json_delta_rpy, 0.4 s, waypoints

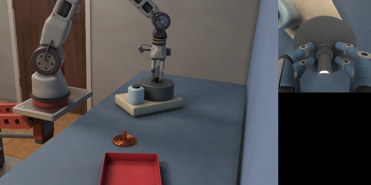R 745 191 134, -1 -1 -100, -29 96 0, 44, tips 19 -30 147, 18 31 147, -18 31 147, -18 -31 147. Camera 1111 -1124 551, -30 89 -34, 94 34 4

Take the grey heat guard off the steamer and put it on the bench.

{"arm": {"grip": 0.22, "thumb": {"thumb_x": 0.0, "thumb_y": 10.0, "thumb_z": 0.0}, "index": {"index_x": 0.0, "index_y": -8.1, "index_z": 0.0}, "middle": {"middle_x": 0.0, "middle_y": -9.2, "middle_z": 0.0}, "ring": {"ring_x": 0.0, "ring_y": 8.1, "ring_z": 0.0}}}
